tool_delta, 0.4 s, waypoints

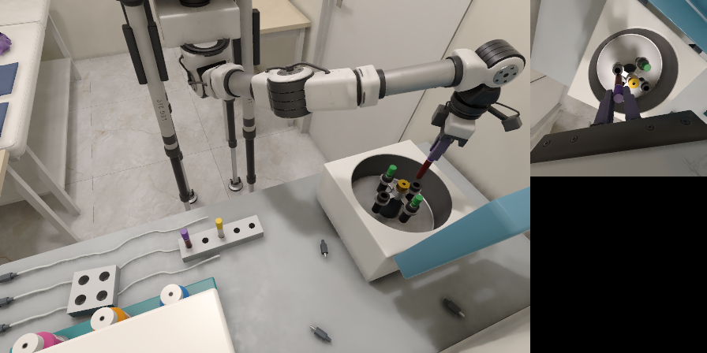R 417 493 491, 0 100 0, -40 0 -91, 17. Base. Camera 775, 2 77 64, 100 -3 0

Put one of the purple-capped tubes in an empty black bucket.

R506499517500501500494 B500500500
